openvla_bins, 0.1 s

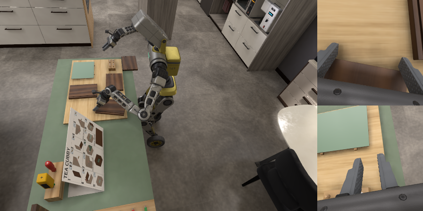R -484 -505 1655, -78 53 33, -28 -76 59, 25. L -467 -12 1404, -66 46 59, 4 -77 64, 100. Base. Camera 2019, 11 -63 -77

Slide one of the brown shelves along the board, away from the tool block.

128 128 128 128 128 128 57 140 125 132 127 134 135 233 128 128 128
